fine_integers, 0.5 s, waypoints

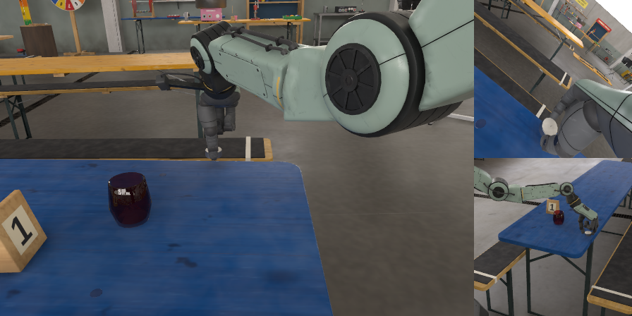R 803 350 814, 2 0 -100, 100 0 2, 19, tips 20 29 149, 20 82 150, 8 53 83, -13 49 74. Camera 61 302 1116, 91 0 -41, -1 -100 -2
80295,34961,81355,22119,22150,273,1928,1969,2906,14851,2031,8236,14998,813,5252,8302,-1337,4928,7372

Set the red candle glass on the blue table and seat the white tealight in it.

67915,42669,88468,22123,22155,251,467,2033,3372,14781,2078,7802,14924,803,5251,8312,-1335,4880,7422
